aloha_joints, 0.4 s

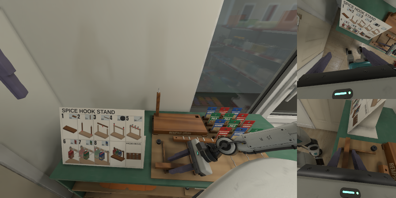R joints 73 97 -128 128 -65 9 -72, 285 -253 825, 39 59 -71, 84 -54 1, 44. L joints 149 25 -118 81 140 -101 47, 414 151 1279, 0 0 -100, 0 -100 0, 128. Torso joints 398. Base. Head -30 36. Camera 146 -44 1382, 70 -41 -59, -50 -87 0
[2.599, 0.436, -2.066, 1.413, 2.450, -1.766, 0.826, 1.00, 1.272, 1.693, -2.233, 2.237, -1.140, 0.150, -1.264, 0.34, 0.398, 0.000, 0.000, 0.000, -0.525, 0.628]

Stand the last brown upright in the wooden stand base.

[2.598, 0.438, -2.067, 1.420, 2.448, -1.761, 0.828, 1.00, 1.264, 1.684, -2.238, 2.231, -1.109, 0.137, -1.299, 0.10, 0.400, 0.000, 0.000, 0.000, -0.523, 0.628]
